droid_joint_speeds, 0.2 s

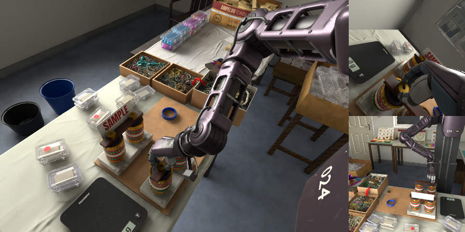R joints 56 50 -119 121 -5 -66 106, 351 -148 175, 1 0 -100, 100 9 1, 20, tips 12 23 104, 20 56 106, 5 55 105, -9 35 47, -18 35 43. Torso joints 879. Base. Camera 222 107 693, 26 -63 -73, -89 -46 8

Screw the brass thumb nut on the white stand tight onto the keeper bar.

[0.28, 0.17, -0.26, -0.11, -0.14, 0.93, -0.67, 0.76, -0.015, -0.054, 0.015, 0.005, 0.037, 0.010, 0.000, 0.022, 0.010, 0.000, -0.009, 0.004, 0.000, 0.000, 0.000, 0.000, 0.000, 0.000, 0.00]
